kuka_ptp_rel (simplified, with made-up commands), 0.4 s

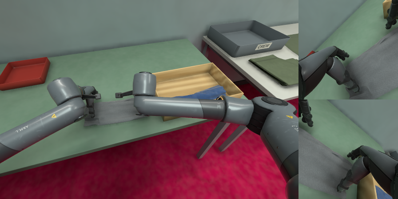R joints 61 35 -73 108 31 -80 80, 555 46 43, -1 0 -100, 99 14 -1, 96, tips 17 -10 123, 29 101 125, 6 104 125, -18 103 121. L joints 15 66 -32 128 29 -74 64, 529 253 44, 0 -1 -100, -99 -14 0, 96, tips 16 10 123, 29 -103 124, 6 -104 125, -18 -103 121. Torso joints 584. Base. Head 0 49. Camera 128 0 537, 66 0 -75, 0 -100 0

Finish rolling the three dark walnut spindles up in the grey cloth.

R: PTP_REL {A1 -0.32, A2 -0.15, A3 -0.29, A4 -0.35, A5 -0.45, A6 0.39, A7 0.09}
R: GRIP(95.6)
L: PTP_REL {A1 -0.31, A2 -0.25, A3 -0.38, A4 -0.32, A5 -0.65, A6 0.45, A7 0.07}
L: GRIP(95.8)
